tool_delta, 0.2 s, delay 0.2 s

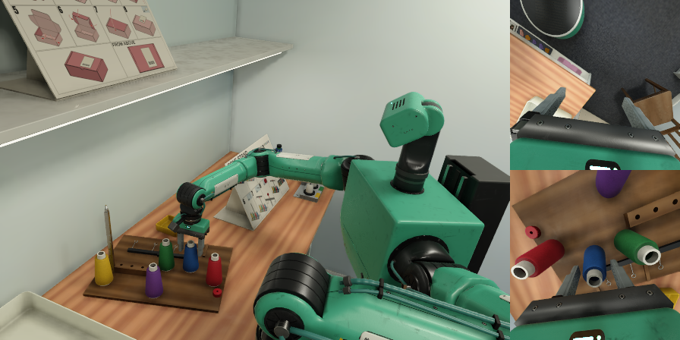R -152 793 995, -1 100 -1, -96 0 28, 59. L 64 496 295, 0 100 0, 6 0 -100, 110. Base. Camera 881, 4 43 90, 100 -8 0

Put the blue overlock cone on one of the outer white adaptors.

R500500502500500500495 L500500500 B500500500
